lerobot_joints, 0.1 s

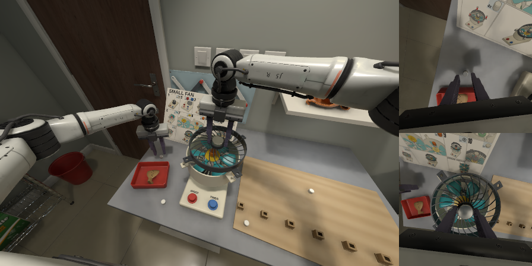R joints 103 5 -100 71 -75 87 -109, 502 10 231, 0 0 -100, -11 -99 0, 51. L joints 75 41 -88 72 -98 79 -129, 549 295 51, 0 0 -100, 33 -94 0, 34. Torso joints 390. Base. Head 10 42. Camera 152 15 585, 73 13 -67, 18 -98 0
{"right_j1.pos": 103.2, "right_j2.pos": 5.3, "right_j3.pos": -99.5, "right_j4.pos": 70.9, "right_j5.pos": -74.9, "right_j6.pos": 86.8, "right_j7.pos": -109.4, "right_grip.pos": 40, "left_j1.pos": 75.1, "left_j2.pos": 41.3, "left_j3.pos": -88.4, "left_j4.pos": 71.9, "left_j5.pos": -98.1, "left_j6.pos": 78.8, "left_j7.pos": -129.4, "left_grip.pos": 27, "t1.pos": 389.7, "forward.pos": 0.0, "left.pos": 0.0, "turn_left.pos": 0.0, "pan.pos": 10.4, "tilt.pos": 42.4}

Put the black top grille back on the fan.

{"right_j1.pos": 103.0, "right_j2.pos": 4.7, "right_j3.pos": -99.6, "right_j4.pos": 70.2, "right_j5.pos": -75.0, "right_j6.pos": 86.7, "right_j7.pos": -109.5, "right_grip.pos": 32, "left_j1.pos": 75.1, "left_j2.pos": 41.3, "left_j3.pos": -88.4, "left_j4.pos": 71.9, "left_j5.pos": -98.1, "left_j6.pos": 78.8, "left_j7.pos": -129.4, "left_grip.pos": 27, "t1.pos": 389.8, "forward.pos": 0.0, "left.pos": 0.0, "turn_left.pos": 0.0, "pan.pos": 10.5, "tilt.pos": 42.4}
